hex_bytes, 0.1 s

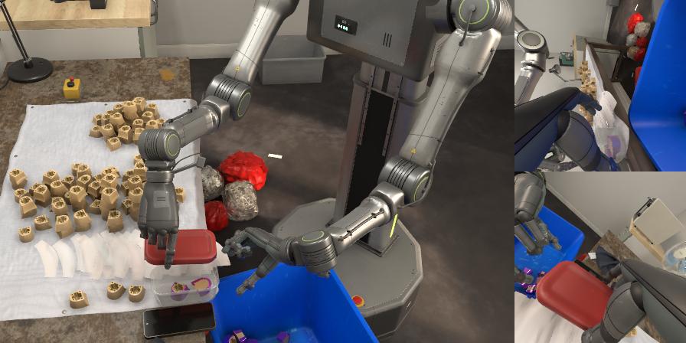R -182 1046 956, -9 100 3, 14 4 -99, 64, tips 17 0 148, 18 110 149, 8 53 75, -12 51 66, -26 50 61. L -17 1106 938, -74 65 -18, 26 3 -96, 105, tips 18 6 148, 28 -117 149, 8 -118 149, -12 -48 79, -26 -47 71. Camera 1915, 2 65 76, 100 -3 0

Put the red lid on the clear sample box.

81C89683580C7F67E5939800800800800800800800800800800800800800800800800800800800800800131800800800800800800800800800800800800800800800
